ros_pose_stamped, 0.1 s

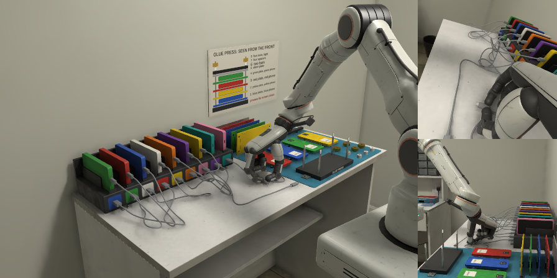R 594 -29 -1, -21 13 -97, 33 94 5, 0, tips 25 51 153, 27 78 156, 10 63 95, -14 59 84, -30 58 76. Base. Camera -288 748 572, 79 -51 -34, -55 -84 -2
pose: {position: {x: 0.5945, y: -0.0294, z: -0.0011}, orientation: {x: -0.165, y: -0.978, z: -0.047, w: 0.116}}
gripper: {position: 0.0000}
thumb: {thumb_x: 0.0248, thumb_y: 0.0514, thumb_z: 0.1535}
index: {index_x: 0.0267, index_y: 0.0780, index_z: 0.1562}
middle: {middle_x: 0.0095, middle_y: 0.0627, middle_z: 0.0951}
ring: {ring_x: -0.0140, ring_y: 0.0591, ring_z: 0.0845}
little: {little_x: -0.0304, little_y: 0.0576, little_z: 0.0762}
base: {forward: 0.0000, left: 0.0000, turn_left: 0.000}

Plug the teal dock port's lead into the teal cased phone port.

pose: {position: {x: 0.5934, y: -0.0295, z: -0.0001}, orientation: {x: -0.165, y: -0.979, z: -0.045, w: 0.112}}
thumb: {thumb_x: 0.0248, thumb_y: 0.0543, thumb_z: 0.1532}
index: {index_x: 0.0272, index_y: 0.0749, index_z: 0.1550}
middle: {middle_x: 0.0095, middle_y: 0.0627, middle_z: 0.0952}
ring: {ring_x: -0.0141, ring_y: 0.0593, ring_z: 0.0837}
little: {little_x: -0.0304, little_y: 0.0575, little_z: 0.0755}
base: {forward: 0.0001, left: 0.0000, turn_left: 0.000}
